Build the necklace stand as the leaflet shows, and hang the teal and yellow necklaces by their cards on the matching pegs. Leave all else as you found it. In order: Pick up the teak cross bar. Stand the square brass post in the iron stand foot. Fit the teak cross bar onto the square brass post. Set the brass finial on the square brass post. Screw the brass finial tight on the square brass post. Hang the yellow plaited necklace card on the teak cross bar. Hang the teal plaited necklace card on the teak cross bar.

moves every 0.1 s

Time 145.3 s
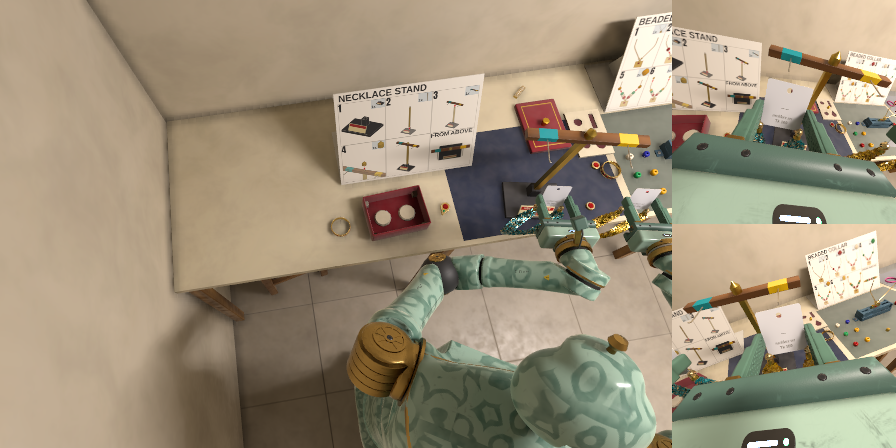C571 R672738343505533594600499495055e697743229 L624738346504534594600500496055e558753304

hold
hold
hold
hold
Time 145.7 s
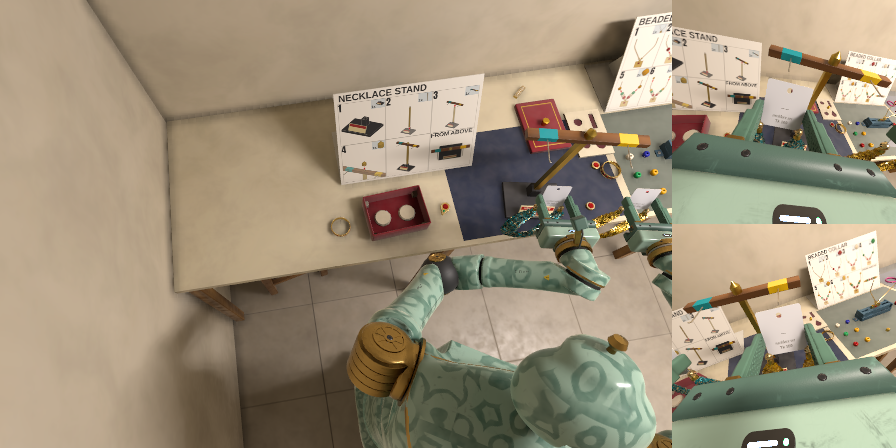C571 R672738343505533594600499495055e697743229 L624738346504534594600500496055e558753304

hold
hold
hold
hold
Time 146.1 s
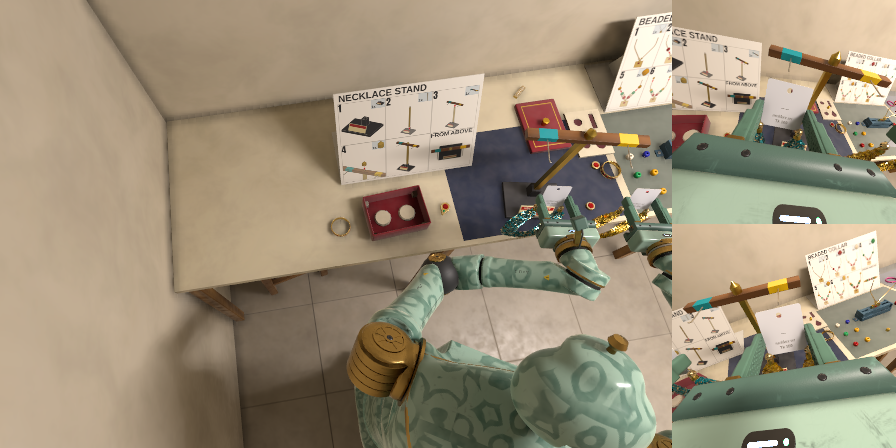C571 R672738343505533594600499495055e697743229 L624738346504534594600500496055e558753304

hold
R499503511499501501500 L500502512499501499500
R498507523497501501500 L500504524497501499500
R497509530496502500500 L499505532496502500500
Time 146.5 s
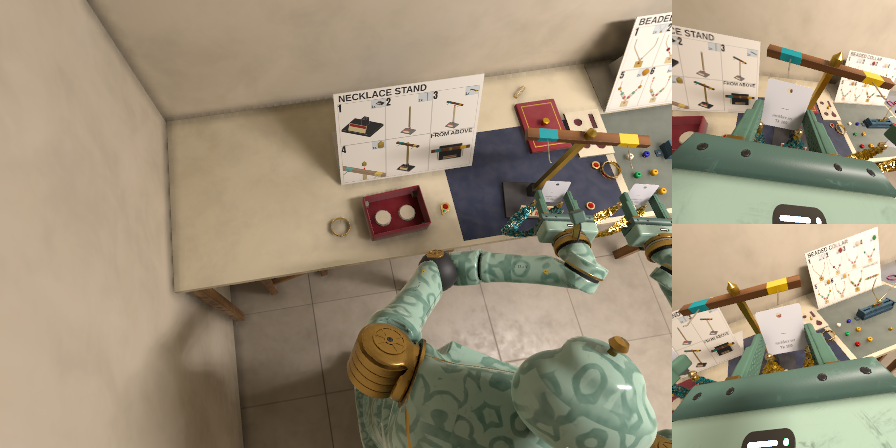C571 R672740348506535594600500494055e695743233 L624739351505536593600499495055e557751307

R497509528496502500500e485504527 L499505532497502500500
R498506522 L500504526498502500500
R500504515 L501503517
R500503507 L500501508
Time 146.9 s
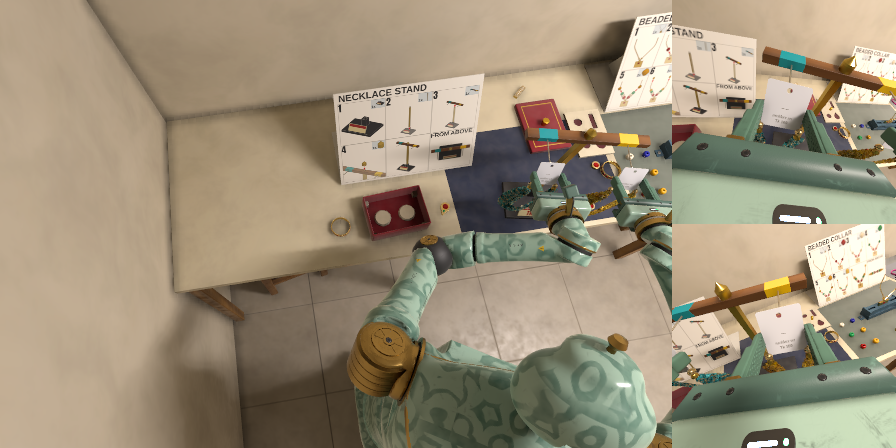C571 R671743358507538592600500492055e690744243 L625742362507539592600499493055e553746313

R500500502
hold
hold
L500500500
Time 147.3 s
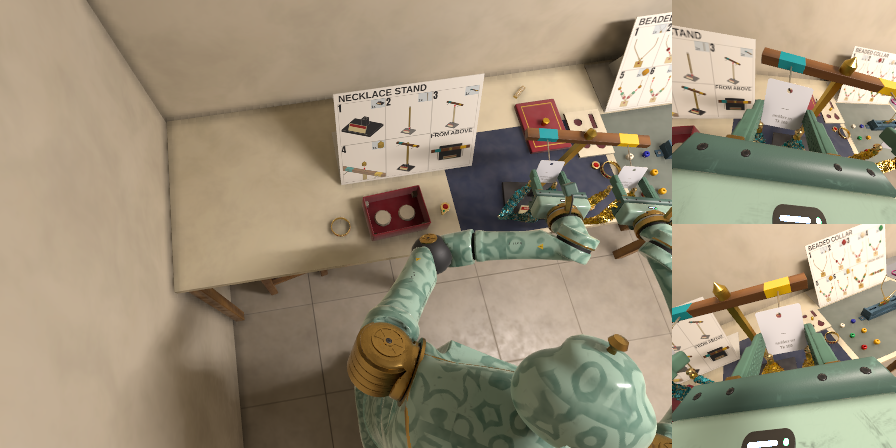C571 R671743359507538592600500492055e690744243 L625741363507539592600499493055e553746314

L500500500
hold
hold
hold
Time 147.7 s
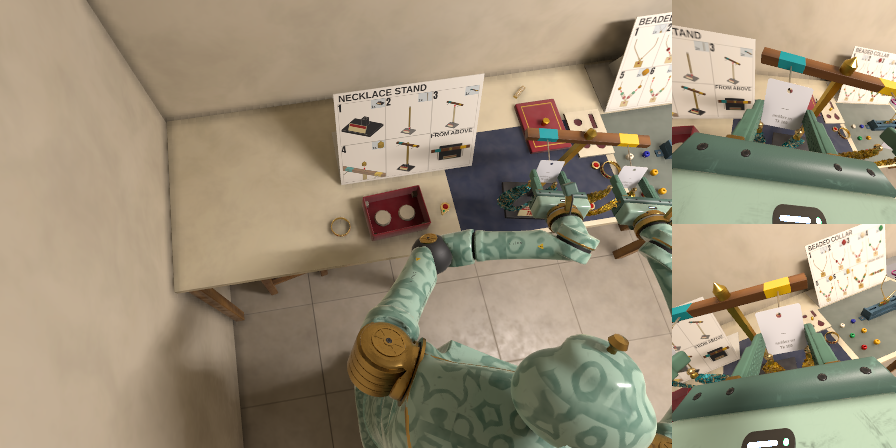C571 R671743359508538592600500492055e690744243 L625742363507539592600499493055e553746314

hold
L499499498
hold
hold
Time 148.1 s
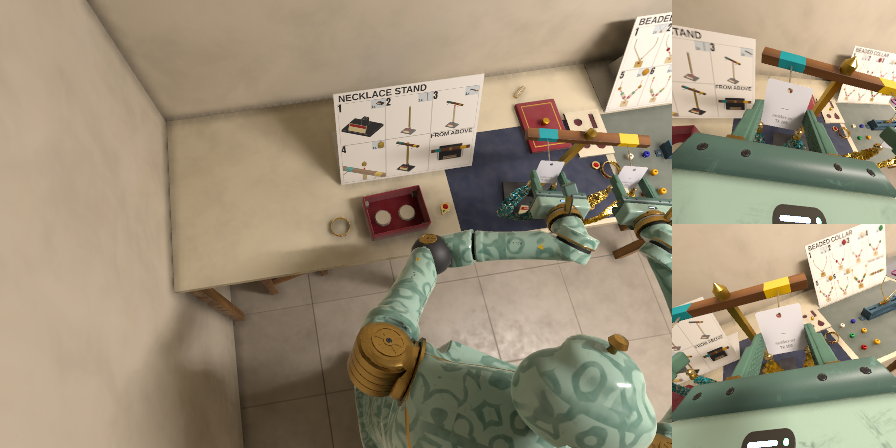C571 R671743359508538592600500492055e690744243 L625742363507539592600499493055e553746314

hold
hold
hold
hold
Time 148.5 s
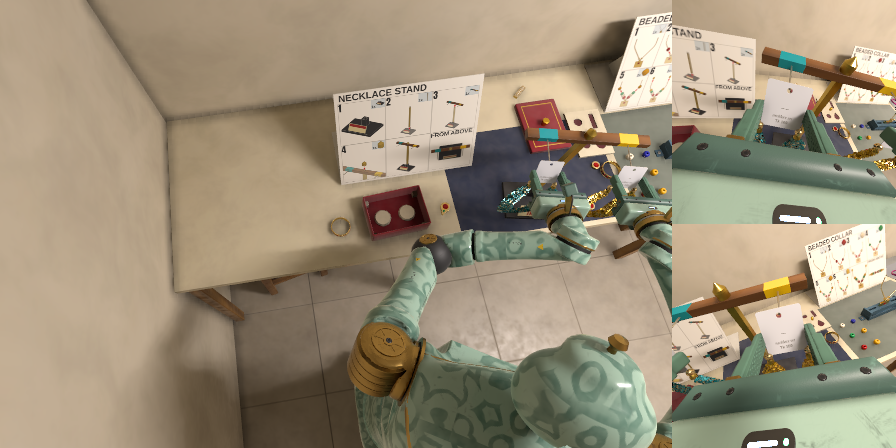C571 R671743359508538592600500492055e690744243 L625742363507539592600499493055e553746314

hold
hold
hold
hold
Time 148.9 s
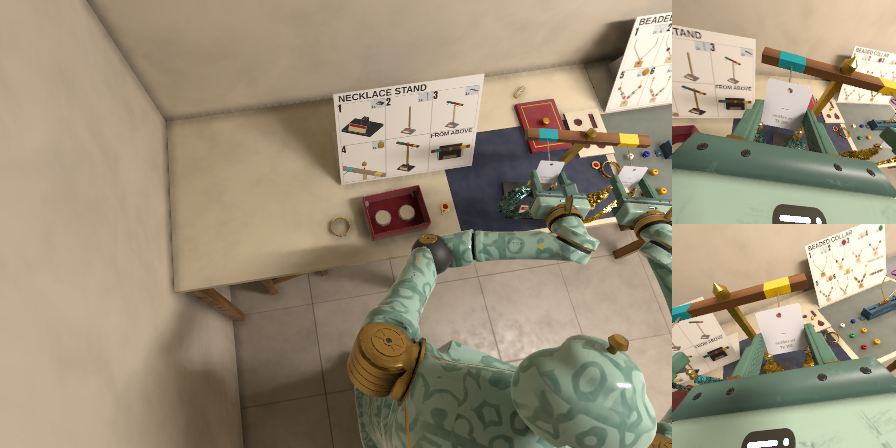C571 R671743359508538592600500492055e690744243 L625742363507539592600499493055e553746314

hold
hold
hold
hold
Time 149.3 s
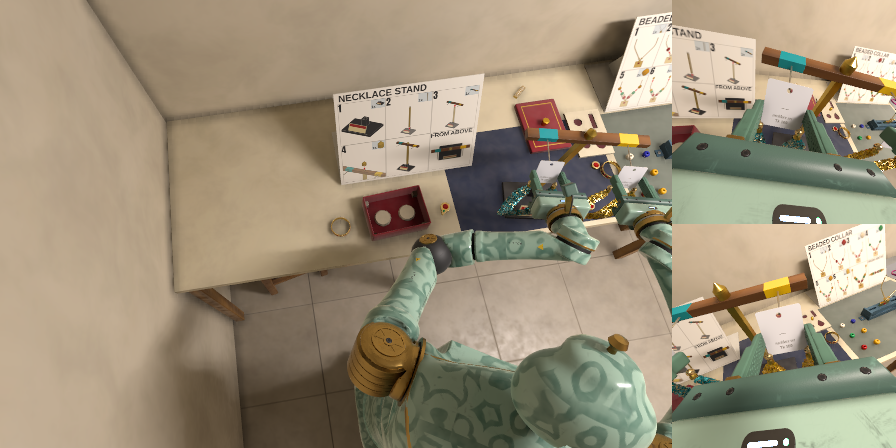C571 R671743359508538592600500492055e690744243 L625742363507539592600499493055e553746314

hold
hold
hold
hold
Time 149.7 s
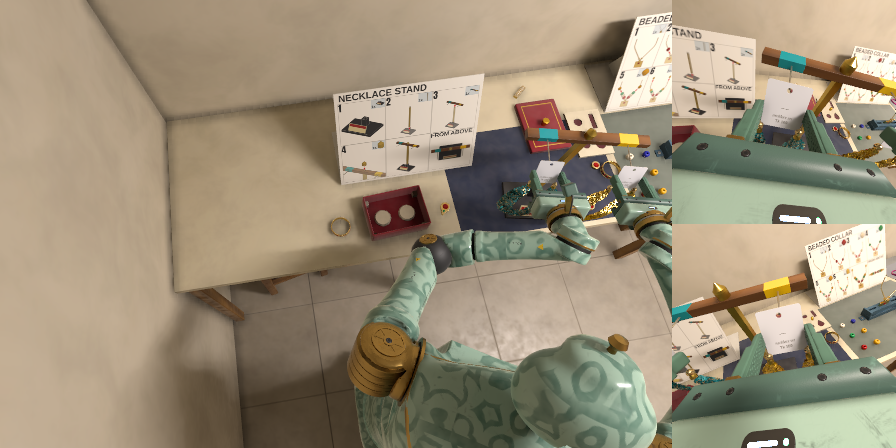C571 R671743359508538592600500492055e690744243 L625742363507539592600499493055e553746314

hold
hold
hold
hold
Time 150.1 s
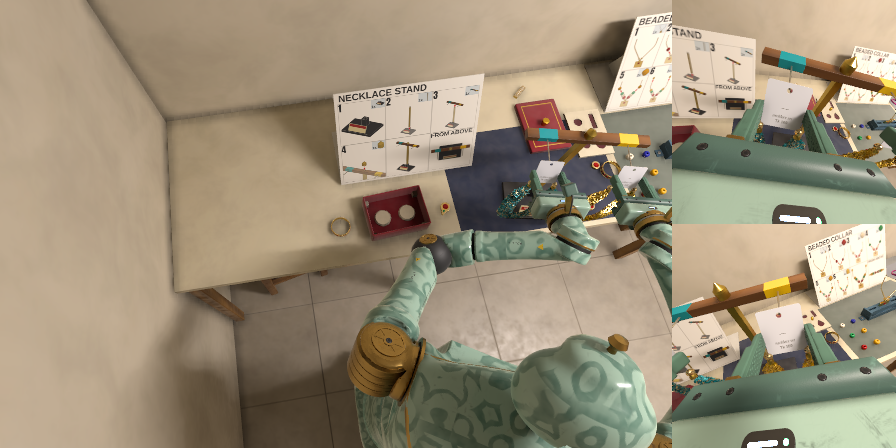C571 R671743359508538592600500492055e690744243 L625742363507539592600499493055e553746314

hold
hold
hold
hold
R500501502501500500500 L500501502
